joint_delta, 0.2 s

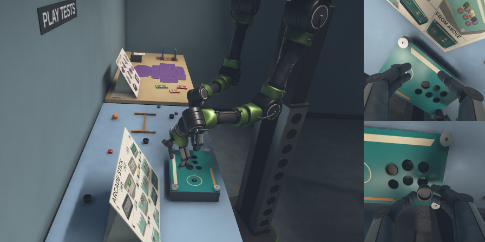R joints -38 3 91 30 -67 128, 402 99 123, -1 -1 -100, -9 -100 1, 25, tips 0 -22 145, 12 20 146, -12 20 147. L joints 9 9 87 39 -87 103, 541 221 143, 0 0 -100, 35 -94 0, 52, tips 0 35 145, 12 -34 147, -12 -34 147. Torso joints 844. Base. Camera 877 1112 820, -32 -83 -46, -95 32 8

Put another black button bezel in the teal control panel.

R496504495500504502485t500508498i500494498m500493498 L500500500500500500501t500500500i500500500m500500500 B500500500
